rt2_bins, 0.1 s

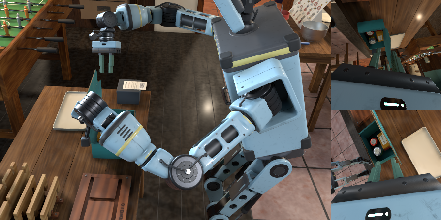R 593 -159 256, -2 50 -86, 95 -25 -17, 30. L 578 233 279, 17 -64 -75, 93 -15 34, 30. Base. Camera 348 1144 1002, -1 -81 -59, -100 -2 4

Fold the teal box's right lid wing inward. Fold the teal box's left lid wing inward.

0 135 121 122 132 120 144 186 138 121 118 126 148 137 185 128 128 128
